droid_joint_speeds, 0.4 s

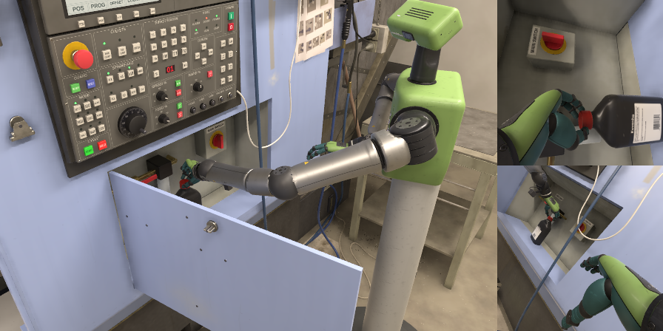R joints 41 68 -107 136 -48 -69 108, 357 -203 199, 52 9 -85, 84 15 52, 96, tips 15 -12 123, 21 105 124, 4 107 125, -13 107 122, -28 104 102. L joints 67 24 -82 49 106 -17 -83, 800 150 226, 68 9 -73, -30 94 -16, 28, tips 14 -29 123, 23 -74 126, 2 -70 125, -10 -43 56, -22 -42 51. Camera 99 1254 1069, 32 -80 -51, -93 -36 -1

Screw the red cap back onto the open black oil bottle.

[0.00, 0.00, 0.00, 0.00, 0.00, 0.00, 0.00, 0.00, 0.000, 0.000, 0.000, 0.000, 0.000, 0.000, 0.000, 0.000, 0.000, 0.000, 0.000, 0.000, 0.000, 0.000, 0.000, -0.06, -0.04, 0.14, -0.08, 0.09, -0.09, -0.24, 0.86, 0.000, 0.000, 0.000, 0.000, 0.000, 0.000, 0.000, 0.000, 0.000, 0.000, 0.000, 0.000, 0.000, 0.000, 0.000]
